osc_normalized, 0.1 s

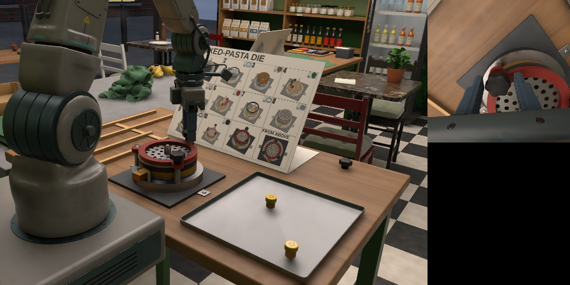R 446 66 100, 0 0 -100, -59 -81 0, 41. Base. Camera -252 -549 437, 74 57 -36, 62 -78 3

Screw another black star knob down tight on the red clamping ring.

[0.000, 0.000, 0.000, 0.000, 0.000, 0.355, 0.26, 0.000, 0.000, 0.000]
